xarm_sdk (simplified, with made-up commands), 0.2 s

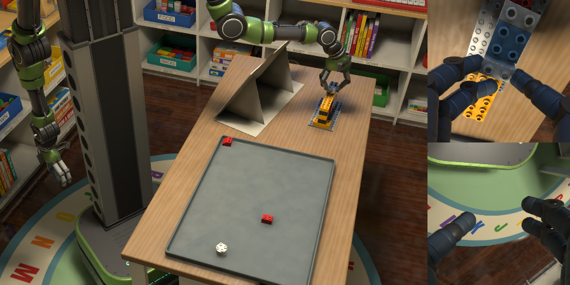R -77 -252 627, 38 8 -92, 90 19 39, 45, tips 0 -32 145, 12 30 147, -12 30 147. L 348 704 908, -3 0 -100, 68 74 -2, 17, tips 0 19 144, 12 -22 147, -12 -8 143. Base. Camera 1347 -600 1989, -61 45 -65, 59 81 1
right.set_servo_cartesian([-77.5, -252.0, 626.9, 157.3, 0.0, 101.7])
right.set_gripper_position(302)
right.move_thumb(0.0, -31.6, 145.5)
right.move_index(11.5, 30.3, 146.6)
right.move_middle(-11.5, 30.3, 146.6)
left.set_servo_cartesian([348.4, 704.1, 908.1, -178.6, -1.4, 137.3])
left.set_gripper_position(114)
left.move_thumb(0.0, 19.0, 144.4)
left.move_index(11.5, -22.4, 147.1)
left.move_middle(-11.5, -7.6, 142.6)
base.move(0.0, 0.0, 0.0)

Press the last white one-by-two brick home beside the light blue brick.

right.set_servo_cartesian([-77.6, -252.1, 626.8, 157.3, 0.0, 101.7])
right.set_gripper_position(306)
right.move_thumb(0.0, -32.5, 145.2)
right.move_index(11.5, 30.7, 146.7)
right.move_middle(-11.5, 30.7, 146.7)
left.set_servo_cartesian([347.2, 705.5, 904.3, -178.7, -1.5, 137.5])
left.set_gripper_position(14)
left.move_thumb(0.0, 6.9, 139.8)
left.move_index(11.5, -3.2, 140.1)
left.move_middle(-11.5, -7.6, 142.2)
